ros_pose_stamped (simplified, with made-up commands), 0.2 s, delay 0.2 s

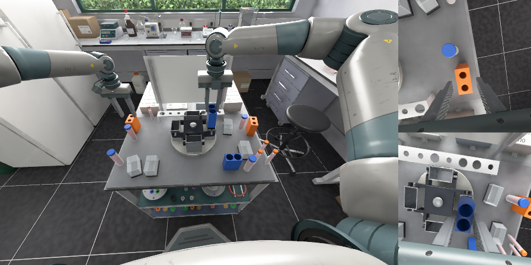R 611 -137 214, 0 0 -100, -9 -100 0, 36. L 723 290 134, 0 0 -100, 14 99 0, 56. Base. Camera 135 -10 599, 66 -9 -75, -14 -99 0
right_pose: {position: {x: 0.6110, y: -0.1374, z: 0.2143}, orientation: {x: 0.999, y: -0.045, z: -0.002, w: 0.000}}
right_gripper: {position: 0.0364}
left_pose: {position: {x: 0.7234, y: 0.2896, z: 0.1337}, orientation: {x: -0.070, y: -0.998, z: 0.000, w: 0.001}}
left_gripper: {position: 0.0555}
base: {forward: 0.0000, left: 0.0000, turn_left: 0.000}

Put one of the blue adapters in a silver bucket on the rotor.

right_pose: {position: {x: 0.6111, y: -0.1395, z: 0.2102}, orientation: {x: 0.999, y: -0.045, z: -0.002, w: 0.000}}
right_gripper: {position: 0.0262}
left_pose: {position: {x: 0.7236, y: 0.2889, z: 0.1296}, orientation: {x: -0.070, y: -0.998, z: 0.000, w: 0.001}}
base: {forward: 0.0001, left: 0.0001, turn_left: 0.000}
